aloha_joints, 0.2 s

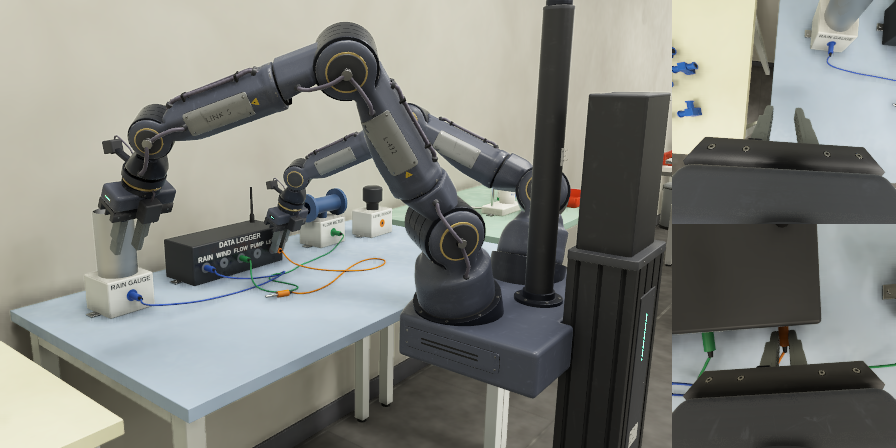R joints -21 72 -10 49 -23 45 29, 709 -22 810, 39 0 -92, 0 -100 1, 12. L joints 56 18 18 80 -2 49 -45, 466 562 980, 47 1 -88, 0 -100 -1, 30. Torso joints 455. Base. Camera -493 1116 1259, 64 -73 -23, -75 -66 -1
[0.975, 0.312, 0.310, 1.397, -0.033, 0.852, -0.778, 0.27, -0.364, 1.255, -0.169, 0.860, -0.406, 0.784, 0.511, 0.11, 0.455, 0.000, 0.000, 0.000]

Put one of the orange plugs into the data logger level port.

[0.974, 0.313, 0.310, 1.396, -0.035, 0.852, -0.777, 0.27, -0.364, 1.254, -0.178, 0.858, -0.415, 0.752, 0.517, 0.00, 0.455, 0.000, 0.000, 0.000]
